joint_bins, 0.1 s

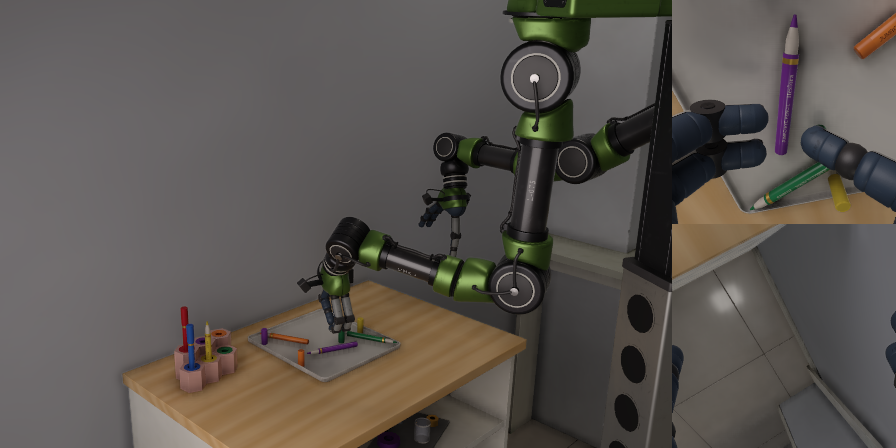R joints -30 48 43 15 -110 23, 639 131 150, 28 15 -95, 95 10 30, 126, tips 0 -75 146, 12 73 147, -12 73 147. L joints 49 -5 106 28 -72 134, 381 495 62, 1 0 -100, 99 10 1, 18, tips 0 18 129, 12 -17 130, -12 -17 130. Torso joints 711. Base. Camera -1053 940 781, 91 -28 -31, -30 -96 1

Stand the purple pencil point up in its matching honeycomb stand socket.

128 128 128 128 128 128 255 128 128 128 128 128 128 128 128 128 129 127 124 131 134 123 37 128 128 128 128 128 128 128 128 128 128 128 128 128
